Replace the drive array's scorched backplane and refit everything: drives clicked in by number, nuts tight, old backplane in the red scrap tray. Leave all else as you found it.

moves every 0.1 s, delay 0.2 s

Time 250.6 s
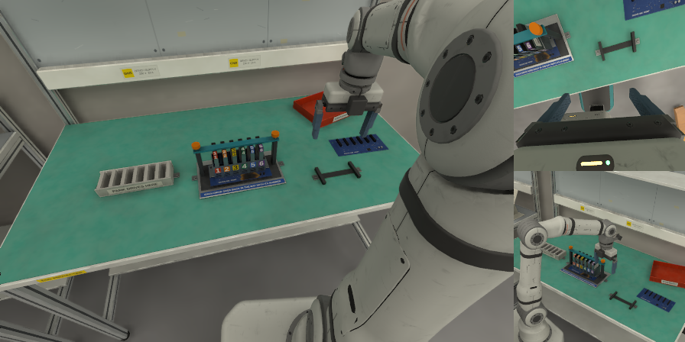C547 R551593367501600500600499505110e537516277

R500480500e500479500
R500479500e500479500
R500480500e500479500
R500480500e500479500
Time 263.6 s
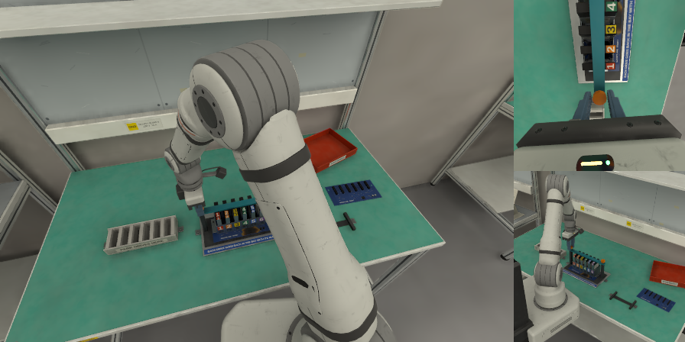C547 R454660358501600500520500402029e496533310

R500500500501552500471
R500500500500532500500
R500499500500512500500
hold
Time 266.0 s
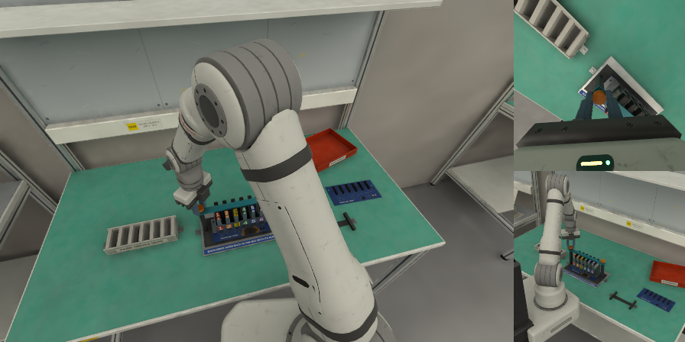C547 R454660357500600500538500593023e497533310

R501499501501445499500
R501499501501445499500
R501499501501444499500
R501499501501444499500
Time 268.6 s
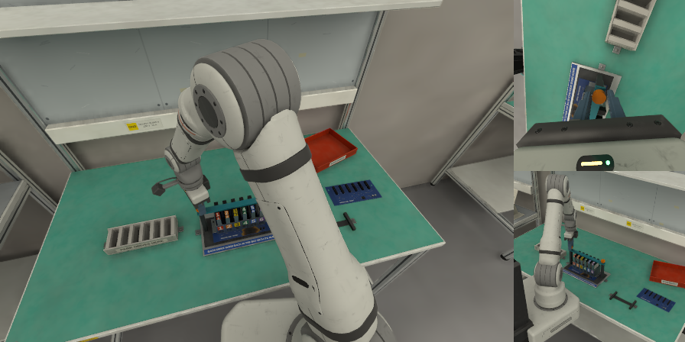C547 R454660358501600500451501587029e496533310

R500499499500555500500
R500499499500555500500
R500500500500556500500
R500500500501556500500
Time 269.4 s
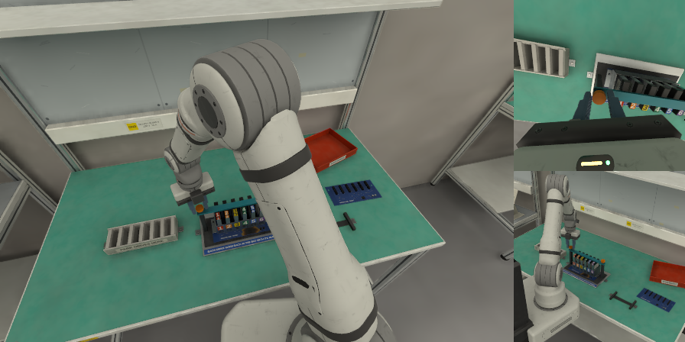C547 R454660358501600501592499539029e496533309

R500499500501556500500
R500499500500555500500
R500500500500555501500
R500500500501556500500
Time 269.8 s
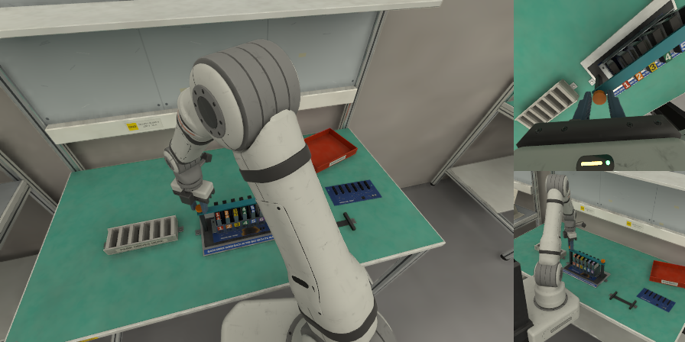C547 R454659358501600500586499449029e496533310

R500500500501556500500
R500500500501556500500
R501500500500556500500
R500499499500555500500
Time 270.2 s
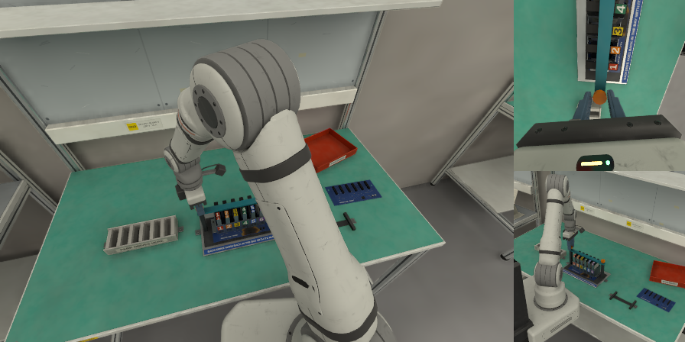C547 R454660358501600500530500405029e496533310

R500500500501551500471
R500500500501532500500
R500500500500512500500
hold
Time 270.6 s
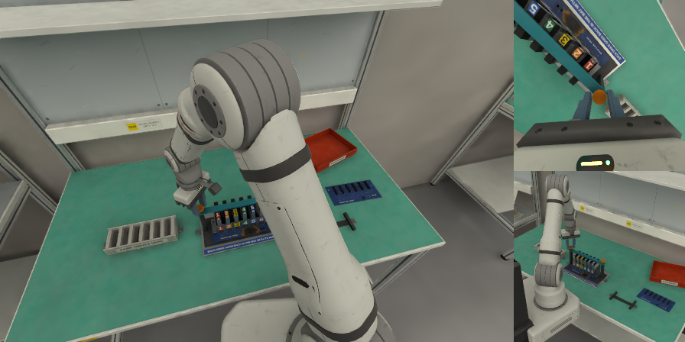C547 R454660358501600500451501413027e496533310

R500500500500496500500
R500500500500476500500
R500499500500456500500
R500499500499446500500
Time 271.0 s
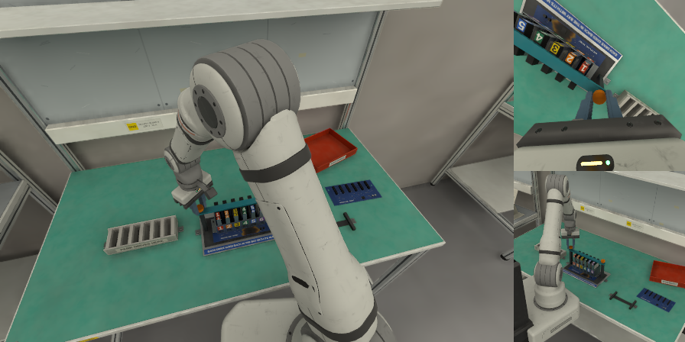C547 R454660358501600500444501417023e496533310

R500499500499444500500
R500499501499444500500
R500499501499445500500
R501499501499445499500
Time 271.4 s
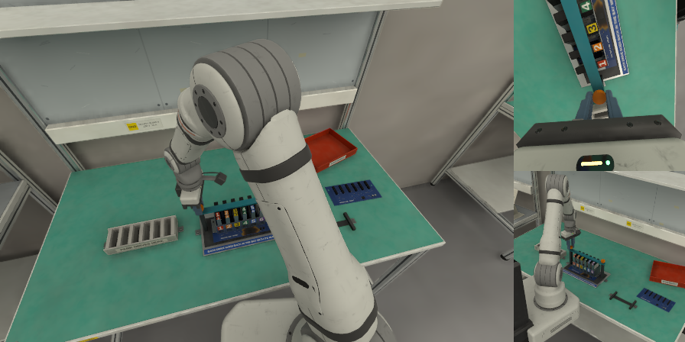C547 R454660358501600501514501401023e496533309

R501499501499444499500
R500499501499444499500
R500498501499445499500
R500498501499445499500
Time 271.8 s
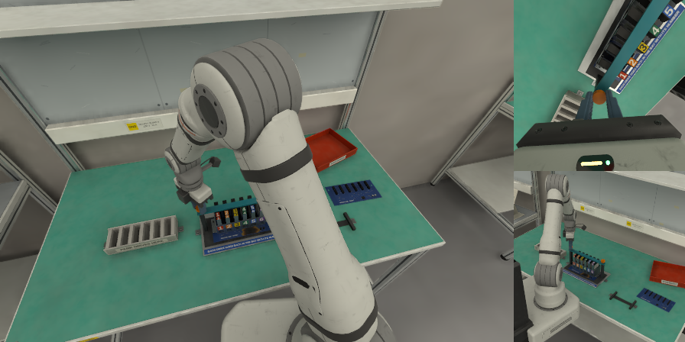C547 R454660358500600501583500444023e497532309

R500498501499444499500
R500498501499444498500
R500498501500445498500
R500498501500445498500
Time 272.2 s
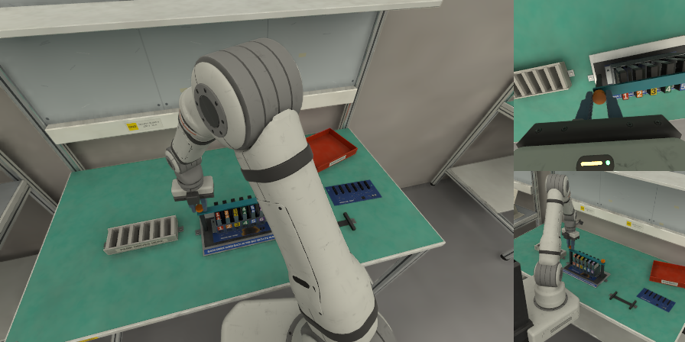C547 R454660358500600501597500524023e497532309

R500498501500444498500
R500498501500444499500
R500497501500445499500
R500497501500445499500
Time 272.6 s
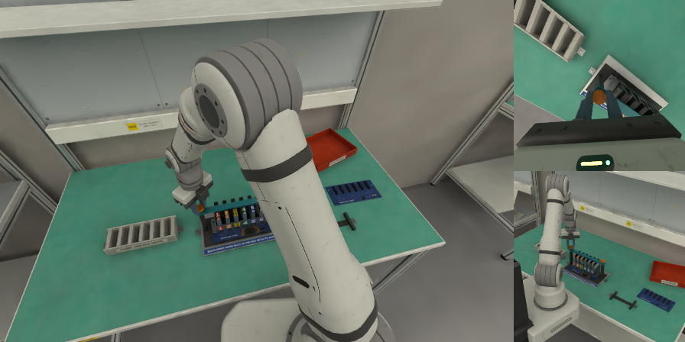C547 R454659357500600500547500588023e497533309

R500497501501444499500
R500497501501444499500
R500497501500444499500
R500497501500444500500
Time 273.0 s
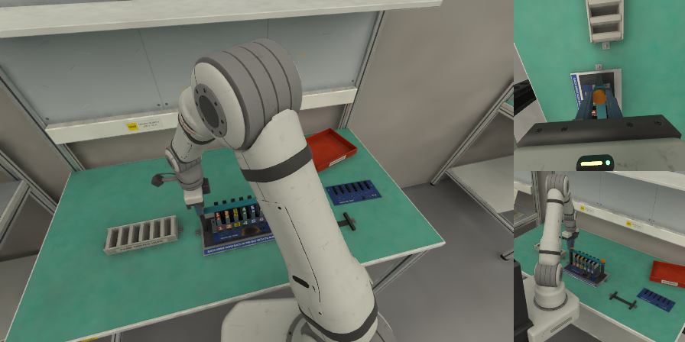C547 R454659357500600500466500594023e497533309

R500497500500445500500
R500497500500445500500
R500497500500444500500
R500496500500444500500
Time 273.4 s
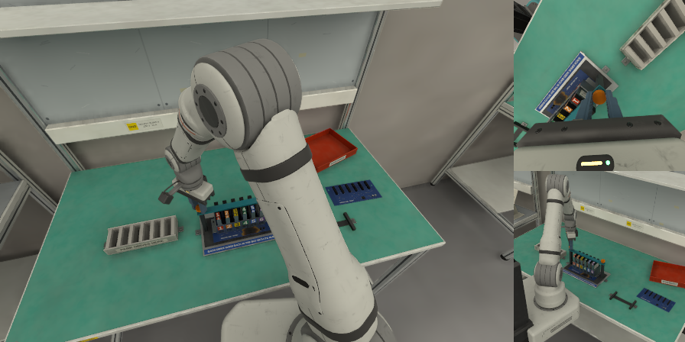C547 R454659357501600500408501538023e496533309

R500496500500448500500
R500496500500468500500
R500496500500489500500
R500496500500498500500
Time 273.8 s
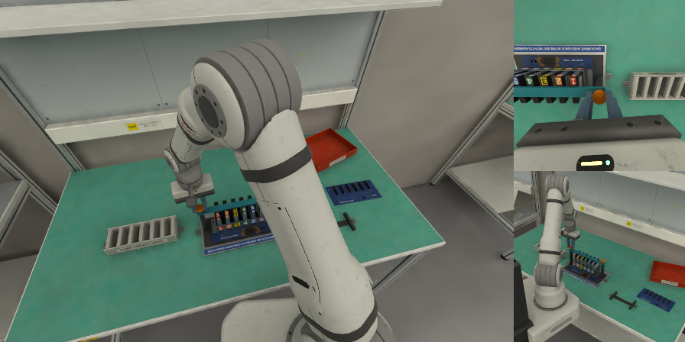C547 R454659357501600500409501459023e497532309

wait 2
R500498500
R500499500500500500510
R500499500500500500506
hold
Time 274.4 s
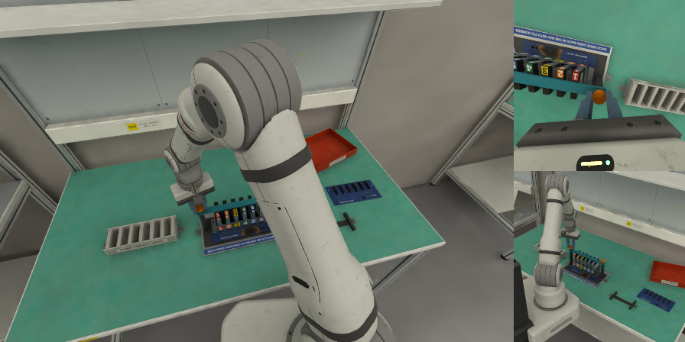C547 R454659358501600500414501449023e496533309

hold
hold
R501501500
hold
hold
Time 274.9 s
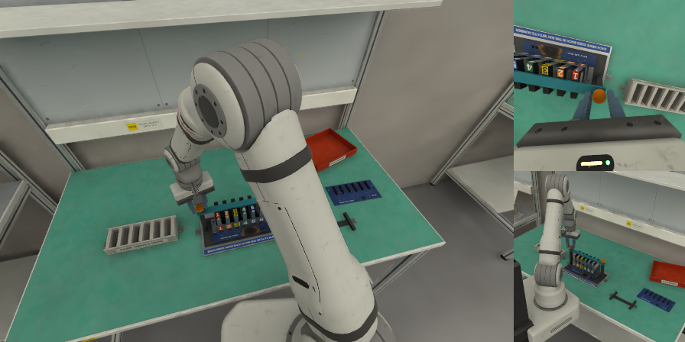C547 R454659358501600500414501449029e496532309

hold
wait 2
R500500500500522500500
R500500500500543500500
R500499500500550500500
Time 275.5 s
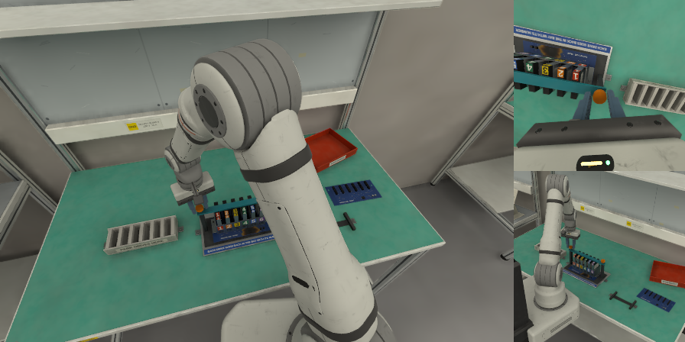C547 R454659358501600500412501453029e496533309

R500499500501551500500
R500500500501551500500
R500500499500551500500
R500500499500551500500
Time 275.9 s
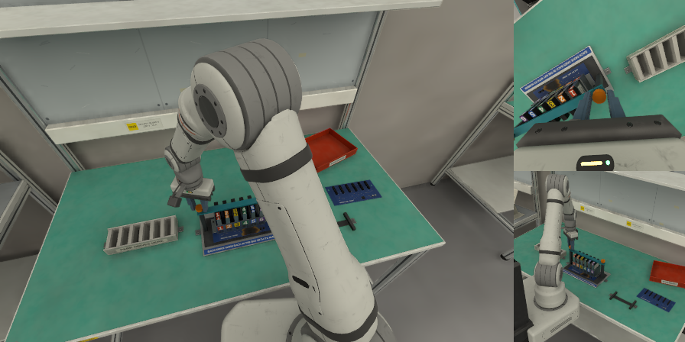C547 R454659358501600501403501526029e496533309

R500499500500551500500
R500499500500551500500
R500500500500552500500
R500500500500552500500
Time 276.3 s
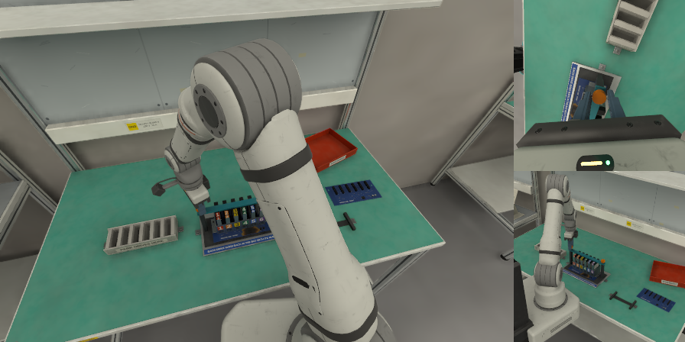C547 R454659358501600500449500586029e496533309

R500500500500551500500
R500500500501551500500
R500500500501551500500
R500499500500551500500
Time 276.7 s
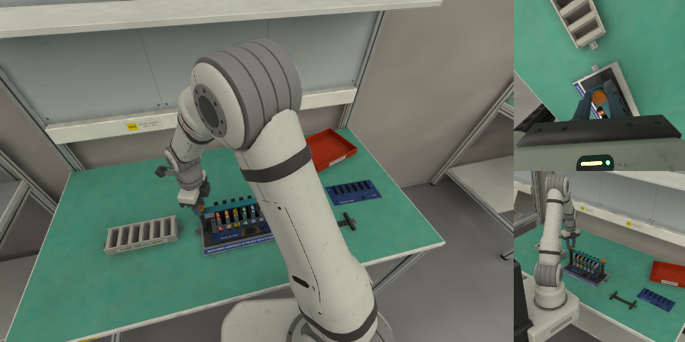C547 R454659358501600500523500597029e496533309

R501499500500551500500
R501500500500551500500
R500500500500551500500
R500500500500551500500
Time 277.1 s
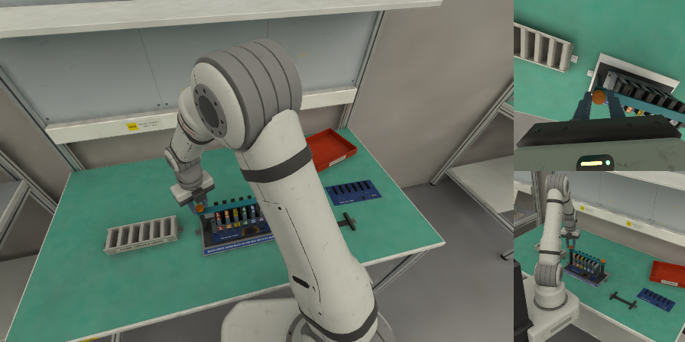C547 R454659358501600500584499554029e496532309

R500500500500551500500
R500500499500551500500
R500500500501548500471
R500500500501530500500
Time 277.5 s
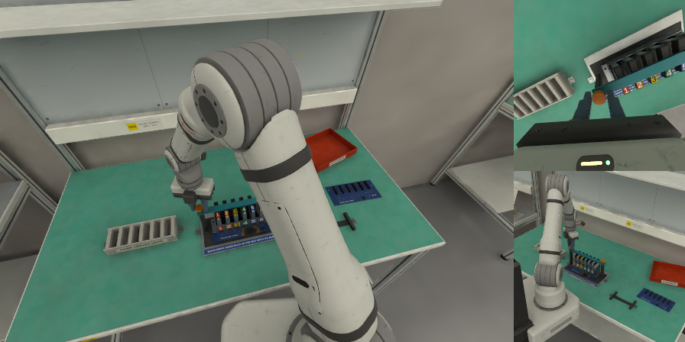C547 R454659358501600500598499480029e496533309

R500499500500511500500
hold
R500499500500496500500
R500499500500478500500
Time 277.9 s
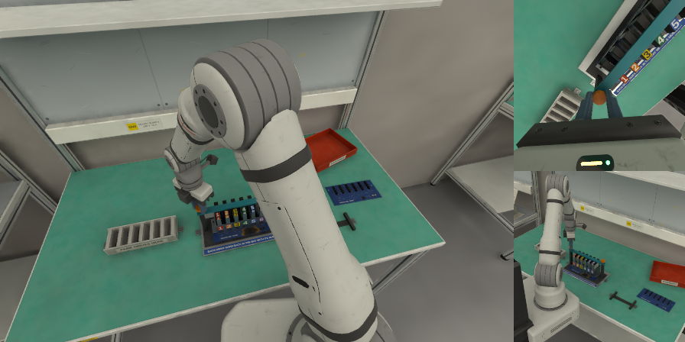C547 R454659358501600500584499446023e496533309

R500498500499460500500
R500498500499451500500
R500497500499450500500
R500496499499450500500
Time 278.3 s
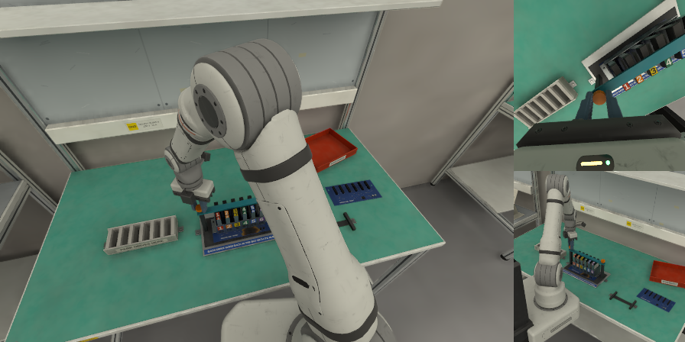C547 R454659358501600500599499484023e496533309

R500496499499453500500
R501496500499471499500
R501496500499490499500
hold
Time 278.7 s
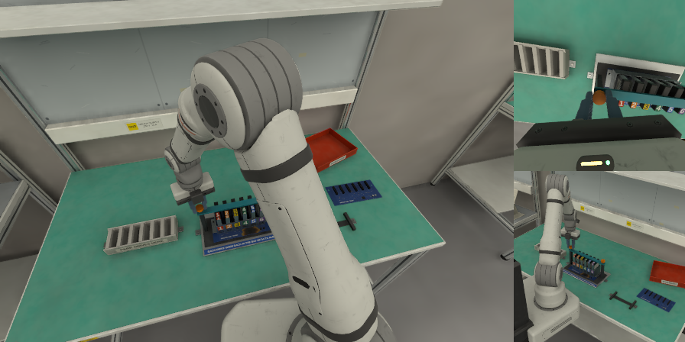C547 R454659358501600501586499551023e497532309

hold
R501496500499479499500
R501496500499457499500
R501496500499449499500
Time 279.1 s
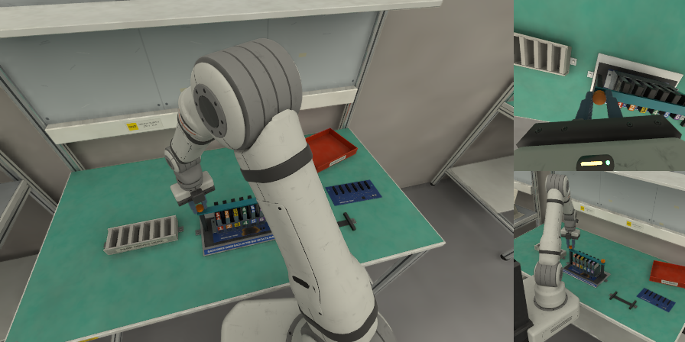C547 R454659358501600501582499557023e497532309

R501496500499449499500
R501496500499448499500
R501496500500448499500
R501496500500449499500
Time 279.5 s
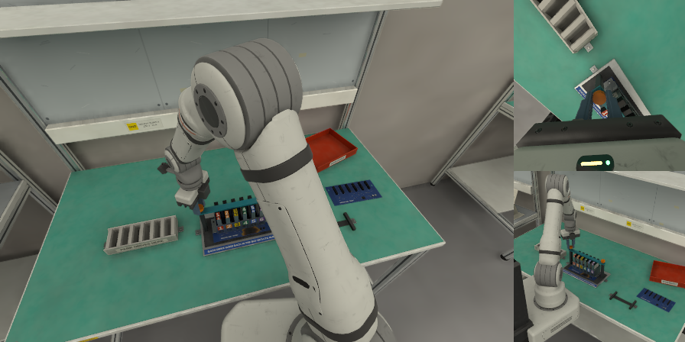C547 R454659358500600500520500598023e497532309

R501496501500449499500
R501496501500448499500
R501496501500448499500
R501496501500449499500
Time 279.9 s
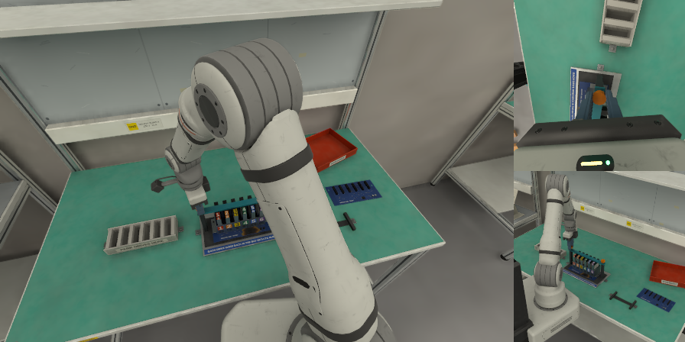C547 R454659357500600500446500584023e497532309

R501496501500449499500
R501496501500448499500
R501496501500448499500
R500496502500449499500
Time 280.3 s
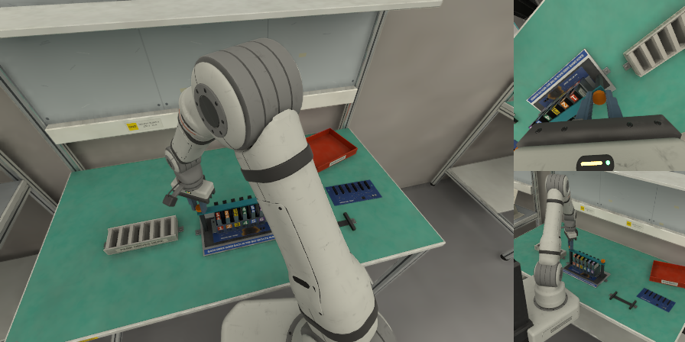C547 R454659357500600500403500523023e497532309

R500496502500452499500
R500496501500470499500
R500496501500489499500
hold
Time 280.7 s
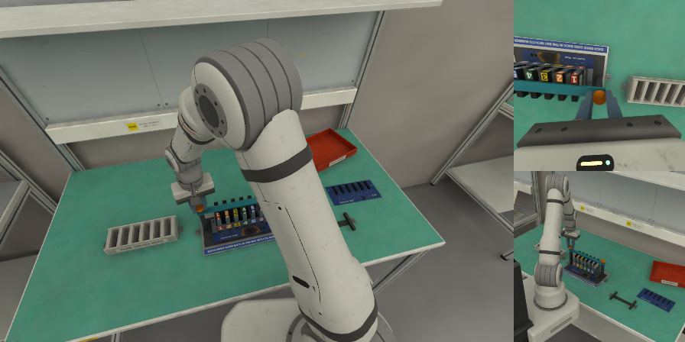C547 R454659357501600500412500453023e497532309

hold
R500497501
R500499501501501500510
R500499501501501500506
hold
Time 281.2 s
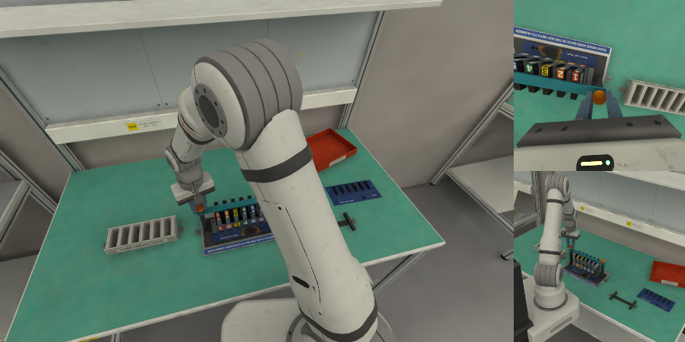C547 R454659357500600500414500449023e497532309

R500500500500500499500
hold
hold
hold
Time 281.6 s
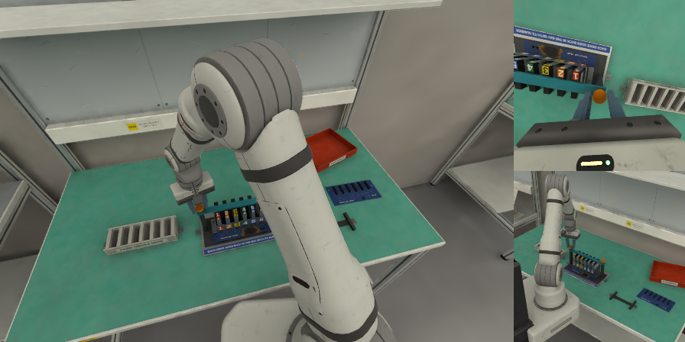C547 R454659358501600500414501449029e497532309

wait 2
R500500500500523500500
R500500500500546500500
R500500500501554500500
R500500500501555500500
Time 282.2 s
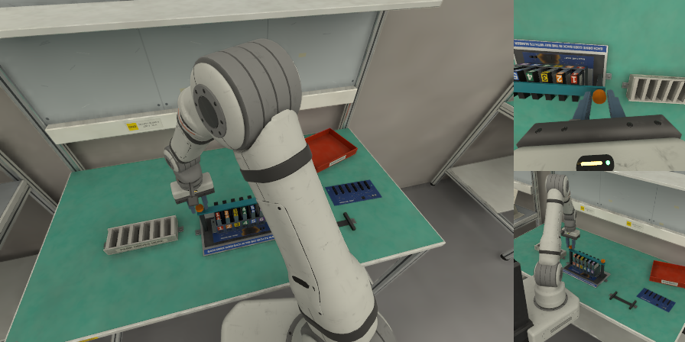C547 R454659358501600500404501471029e496533309

R500499500500555500500
R501499500500555500500
R501500500501555500500
R500500500501555500500
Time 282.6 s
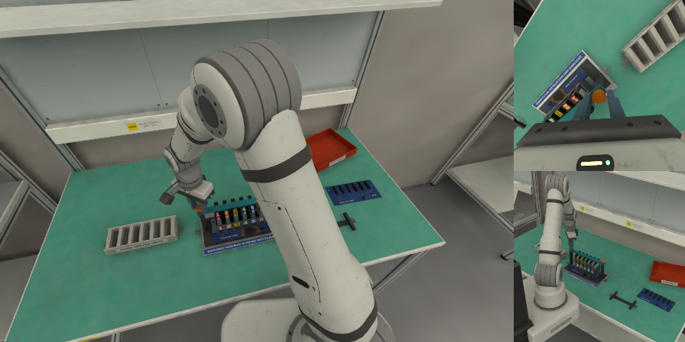C547 R454659358501600500414501550029e496533309

R500500500500554500500
R500500500500554500500
R500500500500555500500
R500499499500555500500
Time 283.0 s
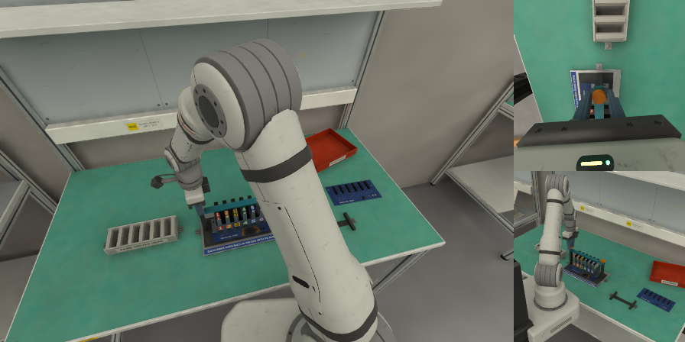C547 R454659358501600500478500598029e496532309

R500499500501555500500
R500500500501555500500
R500500500500555500500
R500500500500551500500
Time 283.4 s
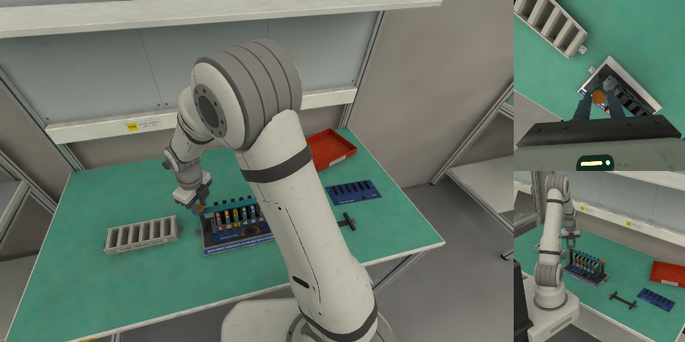C547 R454659358501600501557499582029e496532309

R500500500500532500500
hold
hold
R500499500500500500471
